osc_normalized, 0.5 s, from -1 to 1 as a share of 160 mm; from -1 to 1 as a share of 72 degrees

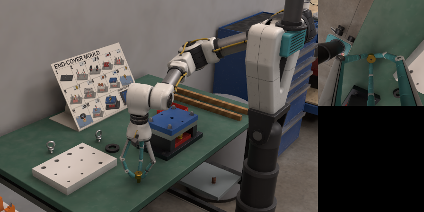R 326 271 887, 0 0 -100, 100 0 0, 24, tips 0 -18 199, 16 9 199, -17 10 199. Base. Camera -484 1256 1735, 54 -73 -42, -79 -61 3

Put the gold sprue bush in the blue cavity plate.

[0.006, -0.013, 0.562, 0.000, 0.000, 0.000, 0.89, 0.000, 0.000, 0.000, 0.000, 0.000, 0.000, 0.000, 0.000, 0.000, 0.000, 0.000, 0.000]
